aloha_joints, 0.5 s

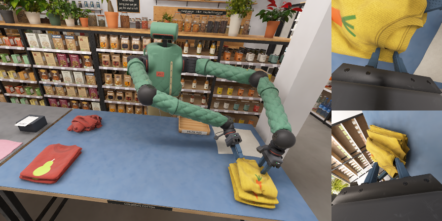R joints 87 -4 -108 81 -152 72 23, 873 314 88, 84 7 -53, -54 16 -83, 46. L joints 93 44 -110 69 106 -73 -86, 940 413 59, -4 -14 -99, -96 29 0, 37. Torso joints 653. Base. Camera 1421 -214 711, -86 16 -49, 16 99 5
[1.618, 0.773, -1.916, 1.210, 1.859, -1.269, -1.493, 0.33, 1.516, -0.062, -1.883, 1.407, -2.653, 1.263, 0.395, 0.42, 0.653, 0.000, 0.000, 0.000]

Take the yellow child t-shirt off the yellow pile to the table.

[1.616, 0.771, -1.918, 1.207, 1.857, -1.270, -1.492, 0.34, 1.508, -0.072, -1.883, 1.356, -2.651, 1.228, 0.376, 0.42, 0.653, 0.000, 0.000, 0.000]
